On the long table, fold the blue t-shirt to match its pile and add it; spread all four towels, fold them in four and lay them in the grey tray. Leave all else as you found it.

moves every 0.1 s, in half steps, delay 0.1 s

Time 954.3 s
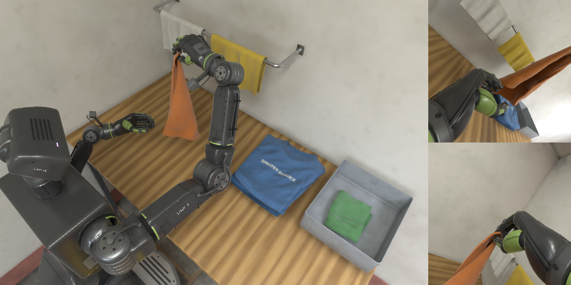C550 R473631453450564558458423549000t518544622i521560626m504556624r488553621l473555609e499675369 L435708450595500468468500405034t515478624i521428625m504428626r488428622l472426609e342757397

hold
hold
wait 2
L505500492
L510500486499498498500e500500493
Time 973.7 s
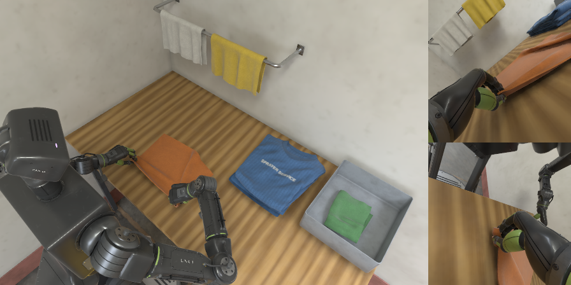C550 R465771399494594532401498486000t520544623i521559626m504554623r488552621l473554609e504726318 L405769452538587533434550444000t518458623i521442626m505444625r488449622l473447609e297728407

R499498498
hold
Rt497512495i499488496l500501500
Rt496504498i500492498m500501501r500503500l500503500
Rt495495501i500497499m500504501r500506500l500506500
Rt495492502i500499500m500505502r500506500l500506500
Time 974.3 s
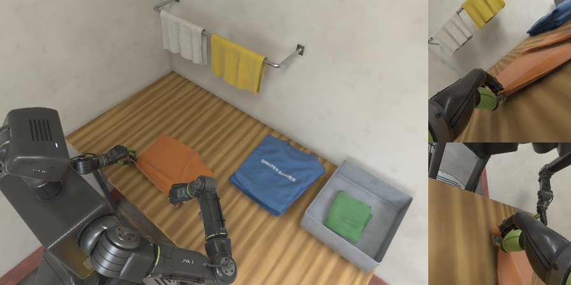C550 R465771399494594532401498486000t519542623i521559626m504555624r488555621l473556609e504726318 L405769452538587533434550444000t518458623i521442626m505444625r488449622l473447609e297728407

Rt495492501i500500499l500505500
Rt497493501r500502500
Rt499495500i500503500m500503500r500503500l500503500
Rt501498500
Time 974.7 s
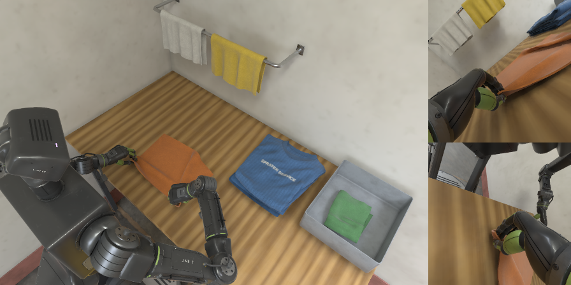C550 R465771399494594532401498486011t514533624i521559625m504559626r488559621l473562609e504726318 L405769452538587533434550444000t518458623i521442626m505444625r488449622l473447609e297728407

hold
hold
Rt500497500i500503500m500503500r500503500l500504500
R500496500
Rr500503500l500503500
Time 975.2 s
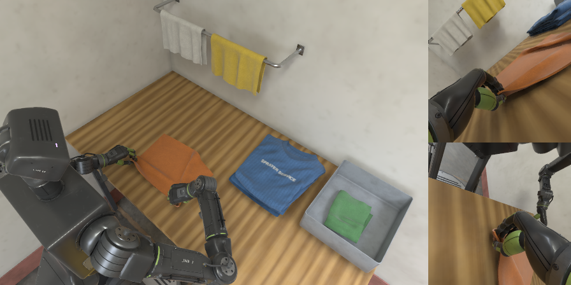C550 R465770399494594532401498486018t515530624i521563625m504563625r488564621l473566609e504726318 L405769452538587533434550444000t518458623i521442626m505444625r488449622l473447609e297728407

hold
Rt500497500i500504500m500504500r500504500l500503500
R499496498t500497500
R501492497t500494500i500506500m500506500r500506500l500506500
